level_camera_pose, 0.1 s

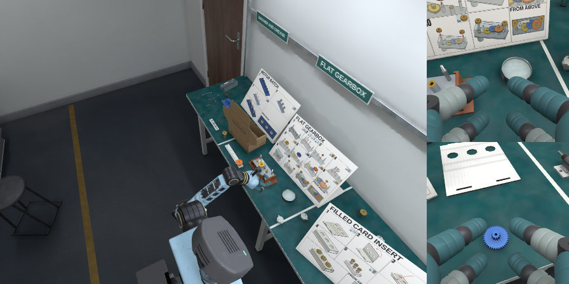R 494 1179 -55, 81 57 10, 12 0 -99, 19, tips 19 -17 131, 19 18 132, -19 17 131, -19 -17 131. L 208 1103 663, 78 60 21, 25 0 -97, 16, tips 19 16 131, 19 -16 131, -19 -16 131, -19 16 131. Base. Camera 1259, -3 76 64, 100 4 0
R624795236581557510512500401019t500500500i500500500m500500500r500500500 L552776416578560521525500403016t500500500i500500500m500500500r500500500 B500500500

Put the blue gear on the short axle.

R626795236584554510512500401019 Li500501500
